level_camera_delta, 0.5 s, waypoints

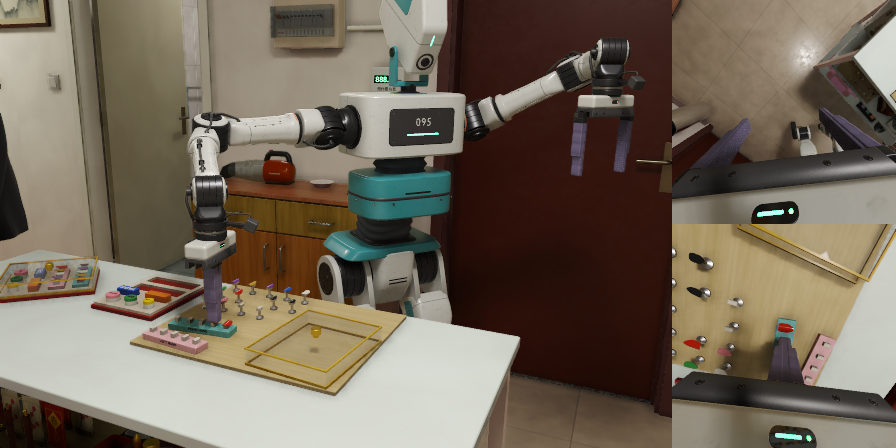R -247 492 1159, -1 100 -1, -29 -1 -96, 0. L 606 224 1393, 0 100 -1, -90 0 -44, 128. Base. Camera 538, 0 25 97, 100 0 0

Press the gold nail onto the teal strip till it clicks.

R498509502501500499501 L498501496501500500500 B500500500
